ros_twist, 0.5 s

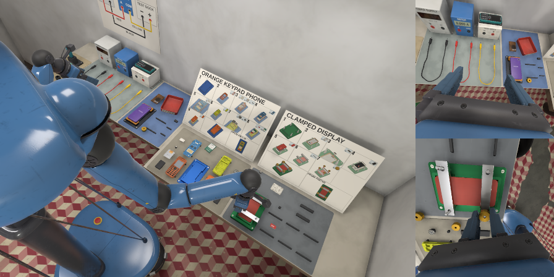R 379 -544 858, 0 0 -100, -97 -24 0, 25. L 452 329 1029, 64 -7 -77, -11 -99 0, 94. Base. Camera -91 -599 1879, 54 27 -80, 54 -84 8

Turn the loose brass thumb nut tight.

right_twist: {linear: {x: 0.000, y: 0.000, z: -0.001}, angular: {x: 0.00, y: 0.00, z: -2.18}}
right_gripper: {position: 0.012}
left_twist: {linear: {x: 0.000, y: 0.000, z: 0.000}, angular: {x: 0.00, y: 0.00, z: 0.00}}
left_gripper: {position: 0.094}
cmd_vel: {linear: {x: 0.000, y: 0.000}, angular: {z: 0.000}}
